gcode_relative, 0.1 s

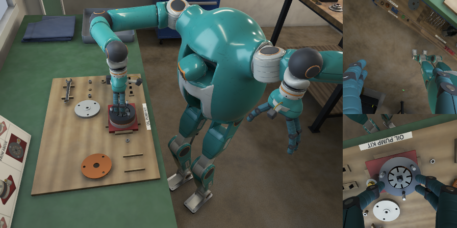R 425 -104 108, -1 2 -100, 64 77 1, 60, tips 0 -39 145, 12 38 146, -12 38 146. L 233 399 265, 1 0 -100, 0 -100 0, 126, tips 0 75 145, 12 -74 147, -12 -74 147. Base. Camera 825 577 822, -51 -51 -69, -75 65 7

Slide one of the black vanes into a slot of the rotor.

T1 G91 G1 X-0.1 Y0.0 Z4.8 A0.0 B0.0 C0.0 S60.4
